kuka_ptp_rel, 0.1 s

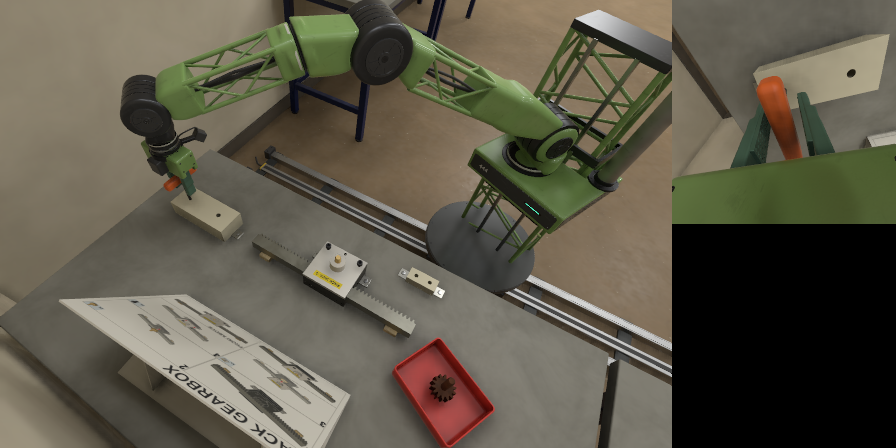R joints 17 57 48 0 75 -42, 1069 -318 84, -1 0 -100, -42 91 0, 34. Torso joints 537. Base. Camera 1103 368 763, -35 -48 -81, -84 55 4

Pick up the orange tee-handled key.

PTP_REL {A1 0.00, A2 -0.03, A3 0.05, A4 0.00, A5 -0.03, A6 0.00}
